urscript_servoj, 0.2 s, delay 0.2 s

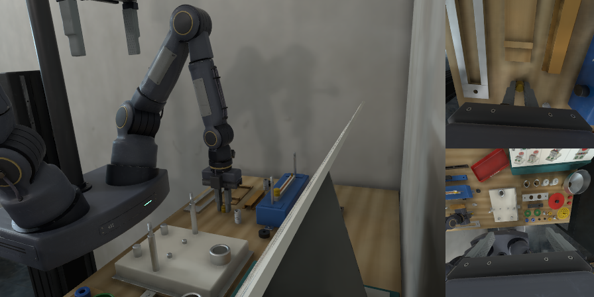R joints -36 5 -8 75 -18 108 23, 360 -182 478, 0 0 -100, 0 -100 0, 110. L joints -18 41 -27 129 -12 12 99, 336 215 16, 0 0 -100, 100 -1 0, 17. Torso joints 552. Base. Camera 764 -595 445, -44 86 -26, 90 44 -7
servoj([-0.6216, 0.0947, -0.1405, 1.3135, -0.3119, 1.8873, 0.4054]) # right
rq_move(0) # right
servoj([-0.3097, 0.7191, -0.4739, 2.2580, -0.2175, 0.2071, 1.7198]) # left
rq_move(216) # left
set_torso([0.552])
set_base([0.000, 0.000, 0.0000])

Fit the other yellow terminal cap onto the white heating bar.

servoj([-0.3221, 0.6465, -0.4874, 2.2449, -0.2233, 0.2891, 1.7019]) # left
rq_move(255) # left
set_base([0.000, 0.000, 0.0002])
